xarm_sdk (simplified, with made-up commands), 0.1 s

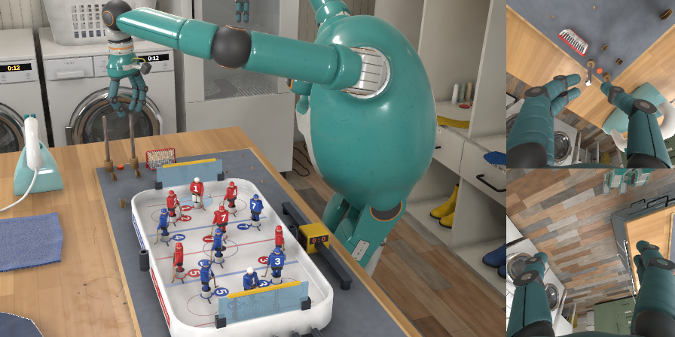R 310 -310 313, 1 0 -100, 0 100 0, 126, tips 0 -75 146, 12 74 147, -12 74 147. L 601 183 173, -3 -3 -100, 58 81 -4, 29, tips 0 24 146, 12 -23 147, -12 -23 147. Base. Camera 342 1679 718, -3 -90 -43, -100 3 1
right.set_servo_cartesian([309.9, -309.8, 312.7, -180.0, 0.7, 179.9])
right.set_gripper_position(850)
right.move_thumb(0.0, -74.9, 145.6)
right.move_index(11.5, 73.7, 146.7)
right.move_middle(-11.5, 73.7, 146.7)
left.set_servo_cartesian([601.4, 182.6, 173.3, -177.7, -0.4, 144.3])
left.set_gripper_position(198)
left.move_thumb(0.0, 23.7, 145.6)
left.move_index(11.5, -22.5, 146.6)
left.move_middle(-11.5, -22.9, 146.7)
base.move(0.0, 0.0, 0.0)

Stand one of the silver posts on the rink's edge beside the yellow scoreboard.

right.set_servo_cartesian([309.8, -309.6, 313.1, -180.0, 0.7, 180.0])
left.set_servo_cartesian([601.4, 182.6, 148.3, -177.7, -0.4, 144.3])
left.set_gripper_position(156)
left.move_thumb(0.0, 20.7, 145.5)
left.move_index(11.5, -19.5, 146.6)
left.move_middle(-11.5, -19.9, 146.7)
